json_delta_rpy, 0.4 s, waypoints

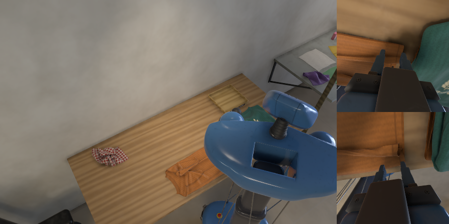R 409 49 861, 0 0 -100, 77 -64 0, 40. L 568 206 860, 0 0 -100, 77 -64 0, 40. Base. Camera -871 209 2741, 60 22 -77, 31 -95 -3

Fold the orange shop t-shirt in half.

{"right": {"position": {"x": 7.3, "y": -5.6, "z": -38.4}}, "left": {"position": {"x": 4.3, "y": -4.8, "z": -37.8}, "rotation": {"roll": 0.0, "pitch": -0.1, "yaw": 0.0}}}
